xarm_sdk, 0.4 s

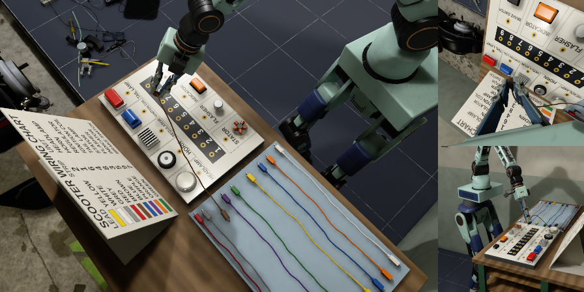R 611 -248 187, 45 -16 -88, -68 58 -46, 13. Base. Camera 729 269 945, -21 -35 -91, -87 50 1
arm.set_servo_cartesian([610.7, -247.9, 187.3, -152.4, 8.6, -125.9])
arm.set_gripper_position(80)
base.move(0.0, 0.0, 0.0)

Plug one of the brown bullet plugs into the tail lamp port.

arm.set_servo_cartesian([597.8, -346.4, 188.4, -159.4, 24.3, -136.6])
arm.set_gripper_position(2)
base.move(0.0, -0.1, 0.0)
